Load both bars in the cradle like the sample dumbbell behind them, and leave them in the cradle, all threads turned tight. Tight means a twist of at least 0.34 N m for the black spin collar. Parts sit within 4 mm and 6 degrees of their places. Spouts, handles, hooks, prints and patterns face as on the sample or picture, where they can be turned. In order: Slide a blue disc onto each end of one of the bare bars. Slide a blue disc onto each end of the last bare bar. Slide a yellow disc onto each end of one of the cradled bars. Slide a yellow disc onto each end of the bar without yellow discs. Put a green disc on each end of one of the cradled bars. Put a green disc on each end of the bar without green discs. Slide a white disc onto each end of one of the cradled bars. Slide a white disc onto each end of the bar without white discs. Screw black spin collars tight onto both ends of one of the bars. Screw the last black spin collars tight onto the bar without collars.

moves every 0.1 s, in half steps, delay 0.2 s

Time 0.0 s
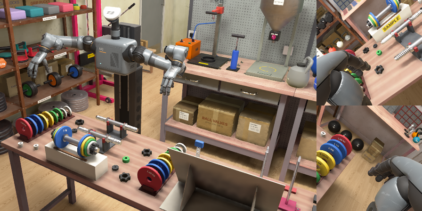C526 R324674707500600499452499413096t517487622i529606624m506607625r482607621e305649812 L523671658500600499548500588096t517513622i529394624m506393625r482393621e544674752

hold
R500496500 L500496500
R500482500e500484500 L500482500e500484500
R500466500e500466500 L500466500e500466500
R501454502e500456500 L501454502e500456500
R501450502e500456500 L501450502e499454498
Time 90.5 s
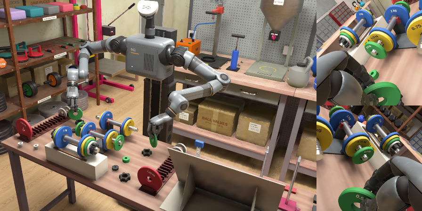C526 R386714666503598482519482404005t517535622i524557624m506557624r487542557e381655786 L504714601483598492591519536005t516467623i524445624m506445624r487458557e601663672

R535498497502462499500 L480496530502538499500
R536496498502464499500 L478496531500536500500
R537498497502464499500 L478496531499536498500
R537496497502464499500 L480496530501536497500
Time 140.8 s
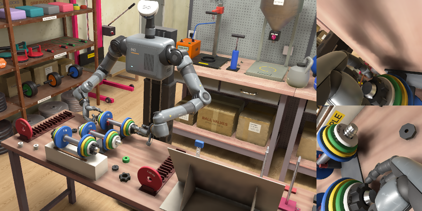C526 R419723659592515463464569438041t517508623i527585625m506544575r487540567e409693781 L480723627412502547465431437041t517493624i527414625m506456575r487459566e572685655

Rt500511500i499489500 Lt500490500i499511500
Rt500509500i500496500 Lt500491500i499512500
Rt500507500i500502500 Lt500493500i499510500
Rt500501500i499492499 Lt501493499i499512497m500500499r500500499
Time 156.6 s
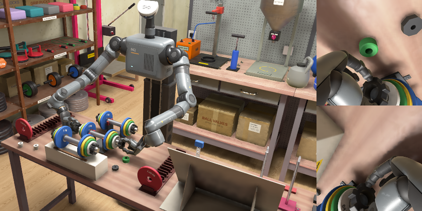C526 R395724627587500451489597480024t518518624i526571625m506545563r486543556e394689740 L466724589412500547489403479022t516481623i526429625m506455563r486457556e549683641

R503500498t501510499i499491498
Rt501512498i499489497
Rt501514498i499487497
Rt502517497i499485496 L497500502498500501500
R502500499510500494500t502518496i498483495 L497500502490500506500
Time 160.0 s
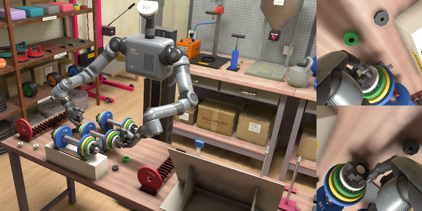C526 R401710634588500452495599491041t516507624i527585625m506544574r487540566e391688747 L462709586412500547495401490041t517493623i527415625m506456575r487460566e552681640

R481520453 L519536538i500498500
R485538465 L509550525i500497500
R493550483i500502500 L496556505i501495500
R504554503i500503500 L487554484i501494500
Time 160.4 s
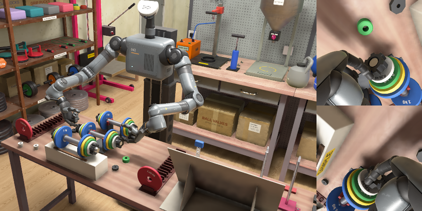C526 R397708624588500452495599491039t516507624i527582625m506544575r487540566e390685736 L467710595412500547494401490038t517493623i527420625m506456575r487460566e560684646

R516548521i500504500 L477538467
R523536537i500504499 L471518457i500497500
R526510547 L472494458
R527488549e498506558 L476474465
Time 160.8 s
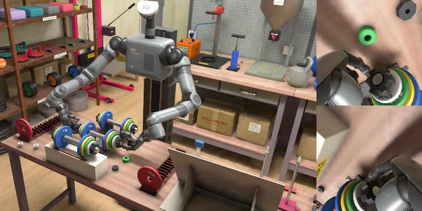C526 R397719623588500452495599490041t516508624i527585625m506544575r487540566e392687735 L465721593412500547494401489041t517493623i527414625m506456575r487460566e555686645

R523468537 L485456477
R514454522i500498501 L492448490i500501500
R504448503 L504450511i500503500
R493448483i499496501 L514458529i500504501
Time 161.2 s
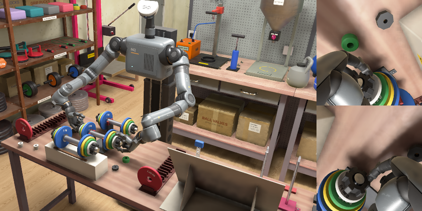C526 R403717633587500451495599491042t516508624i527588624m506544575r487540566e393689746 L460716585412500547494401489042t517493623i527411625m506456575r487460566e547681639

R485458465i499495500 L523476545i500505501
R478478453 L526498552
R477504451500498500500 L524522546
R479526454501496502500 L515540535
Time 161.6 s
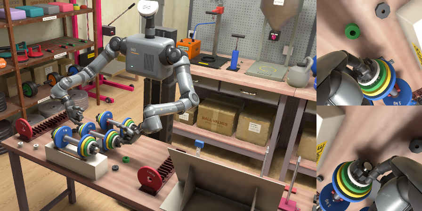C526 R402707631587500451495599491041t516507624i527584625m506544575r487540566e390686744 L462707590412501547494401490040t517493623i527416626m506456575r487460566e554682642

R486544471499494503500i500502500 L504554516503502501500i500497499
R497554486501494502500i500504500 L495558498500506500500i501495499
R508556507501494502500i500506500 L484550475500506500500i501493499
R519550526503494501500i501507500 L473536460500506500500i501494500
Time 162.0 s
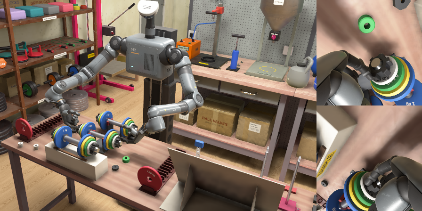C526 R398711622589500454494599490038t516507624i527580625m506544575r487540566e390683732 L466714598412500547494401489038t517493623i526420625m506456575r487460566e560686647

R526530543503494501500i500504500 L470510455498506501500i500496500
R527502549498494501500 L472486458497506499500i500498500
R526480547491494505500 L479466466497506499500
R523466537485494510500 L486454478500506500500i500501500
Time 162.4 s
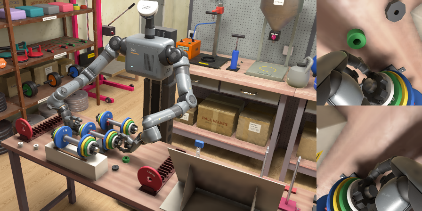C526 R401720625591502458494599491041t516508624i527586625m506544575r487540566e392686734 L461721590414500552494401489041t517493623i527413625m506456575r487460566e549684641

R514456522477494515500i500498500 L496448497500506500500i500502500
R506452506471492518500 L506450515498506501500i500503500
R498458492467494518500i499496501 L516464528498506501500i500504500
R492470482465494519500i500497501 L518480533500506500500i500505500
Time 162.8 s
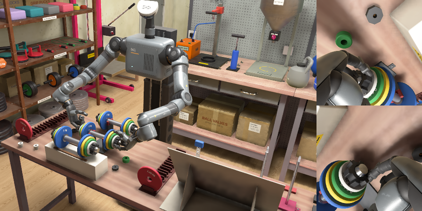C526 R405715634592505462487597480043t516507624i527589625m506544575r487540566e392688746 L458712586417500556493401490043t517493623i527411625m506456575r487460566e543678636

R494490481468494520500i500499500 L517496530502506499500
R495498487469496522500 L511500519502506499500
R499494498470498519500 L504492511500508500500
R500488504469500518500 L504484511
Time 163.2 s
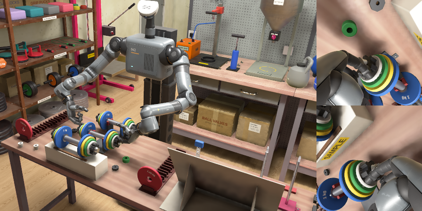C526 R404709631593510464474586457041t516507624i527585626m506544575r487540566e392689748 L461707592419501559493401492039t517493623i527417625m506456575r487460566e549680638

R493500488466500517500i500501500 L514500524501504502500i500498500e525504509
R485518469466500517500 L521526538
R481536462469500518500 L519548535
R485550469469500518500 L510560517
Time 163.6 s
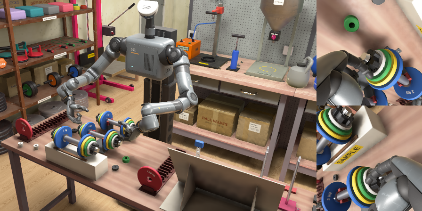C526 R404708630591514462463569438040t516507624i527584625m506544575r487540566e396692752 L463706595422501562493401492040t517493623i527417625m506456575r487460566e552680639

R493562483468500516500 L496564497
R499564498469502515500 L487558480
R502540503481502511500 L477540463501500497500
L474524453
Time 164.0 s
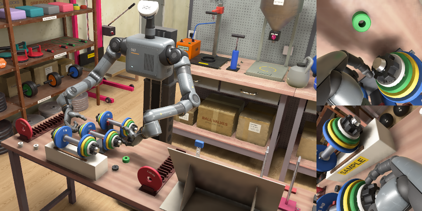C526 R401718624590516459456547423040t516507624i527585625m506544575r487540566e401696748 L466718599422500563493401492040t517493623i527415625m506456575r487460566e554684643

L482510467502500499500
hold
hold
hold
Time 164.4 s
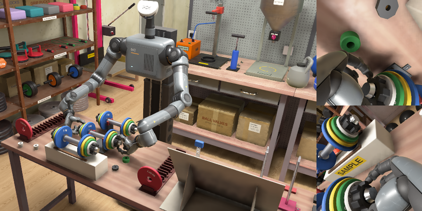C526 R400723624588517457453538420041t516507624i527585625m506544575r487540566e404698748 L461724591422499563493401490040t517493623i527415625m506456575r487460566e542680637

hold
hold
hold
L500500500
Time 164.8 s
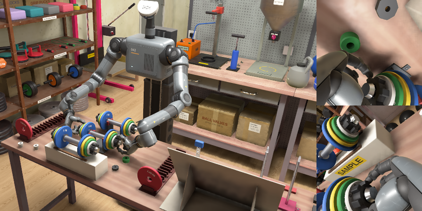C526 R401723624588517457453538420041t516507624i527585625m506544575r487540566e404698749 L461724591422500563493401490040t517493623i527415625m506456575r487460566e542680637

L500500500
R500500500
hold
hold
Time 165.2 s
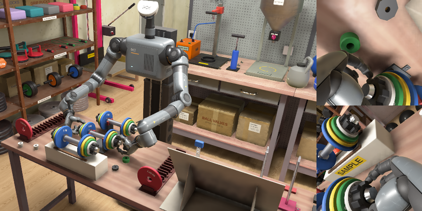C526 R401723624588517457453538420041t516507624i527585625m506544575r487540566e404698748 L461724591422500563492401490040t517493623i527415625m506456575r487460566e542680637

Rt500504500i499495500 L498500501t500495500i500507500
R502500499t500510500i499489500 Lt500490500i499512500
Rt500510500i499489500 Lt500489500i499512500
Rt500509500i500502500 Lt500501500i500501500
Rt500508500 Lt501491499i499512498m500500499r500500499
Rt500508500 Lt502477497i498524495m500500497r500500497
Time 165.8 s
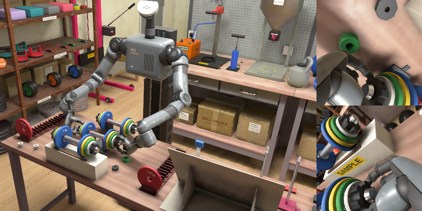C526 R401724624588517457453538420029t516515624i526578625m506544575r487540566e404698748 L461724591422500563492401490033t517488624i527420625m506456575r487460566e541680637

Rt500509500 Lt503467493i497533490
Rt501501499i500495499 Lm500500497r500500497
R500500500t502510497i499484498m500500498r500500498 Lt504466492i497535489m500500497r500500497
Rt502522493i498474495m500500497r500500497 Lm500500497r500500497
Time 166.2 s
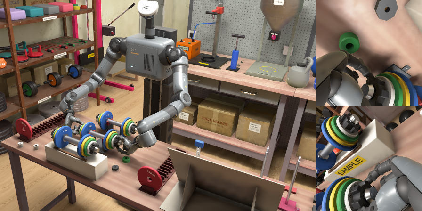C526 R401723624589517457454538420024t516522624i527583625m506544575r487540566e404698748 L461724591422500563492401490031t516486624i526421625m506456572r487460564e541680637

Rt503531490i498470492m500500497r500500497 Lm500500497r500500497
R498498501502500499500t504530489i498473492m500500497r500500497 L501500502498500501500m500500497r500500497
R499500503512500493500t505531490i498473492m500500497r500500497 L501498502488500507500
R497500504523500487500t505526492i498478494m500500497r500500497 L503498501477500513500t506466491m500500497r500499498
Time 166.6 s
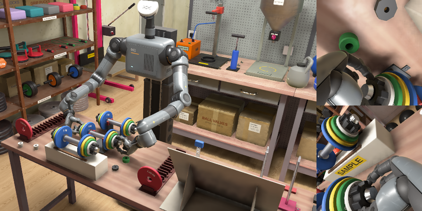C526 R401723624588517457453538420019t515524623i526575624m506544572r487540564e404698748 L461724591422500563492401490030t515486624i526422625m506456569r487460560e541680637

R497500504528500484500t506528491i498474493m500500497r500500497 L503500501472500516500
R497502504529500486500t507532489i498471491m500500497 L503500501470498517500
R497502504529498486500t507533488i497469490m500500497r500501498 L503500501470498517500i497535489m500499498r500499499
R497502504528498484500m500500497r500501498 L502500499472500516500
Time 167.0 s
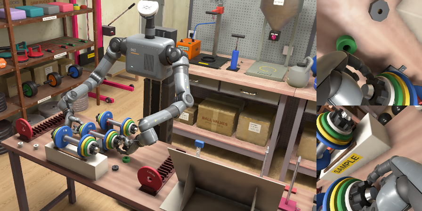C526 R401723624590516459457552426019t514524623i526575625m506544568r487540560e402696747 L461724591422503563500400504030t515486624i526422625m506456565r487459558e546683640

R497502504526500485500 L502500499474500515500
R497502504524500489500m500501498r500501499 L502500499477498513500
R497502504522498490500 L502500499477498513500
R497502502521498488500 L500500500477500513500
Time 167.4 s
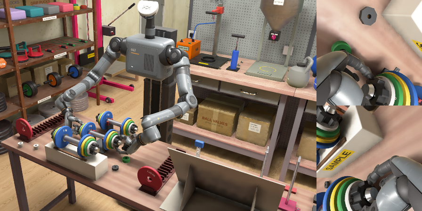C526 R401723624591514462464570439019t514525623i526575625m506544564r487541558e398693744 L461724591422507562510403524031t518486624i526421625m506455563r487458557e551686644

R497504502521500488500t508533488r500501499 L500500500479500512500
R497504504521500488500 L500500500479500512500
R497504504516498491500 L499500498483498510500t499466491r500499500
R497504504510498494500 L499500498488498507500
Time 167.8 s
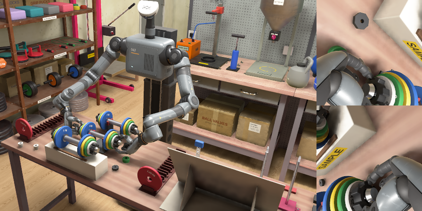C526 R401723624592512464470581450019t514524623i526574625m506545563r487542557e396691741 L461724591421509561518409538031t520486624i526421625m506455563r487458557e554689648

R497504504509500495500 L499498498489498504500
R497502504509500495500 L499498498489500504500
R497502504509498495500 L499500498490500506500
R497502504509498495500 L499500498488498507500t497466491
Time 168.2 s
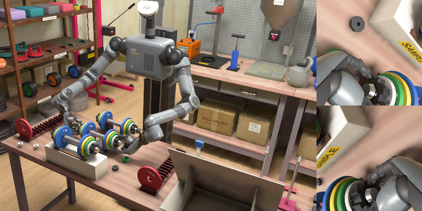C526 R401723624593511465474587457019t513524623i526574625m506545563r486543556e395690738 L461724591421511560522413545032t521487624i526421625m506455563r486457557e556690650

R497502504509498495500t511533488 L499498498488498507500
R497502504509498495500 L499498498490498506500
R498504505509498495500 L499498498490498506500
R498500501498500501500t513533488 L498500501500500500500t496465491
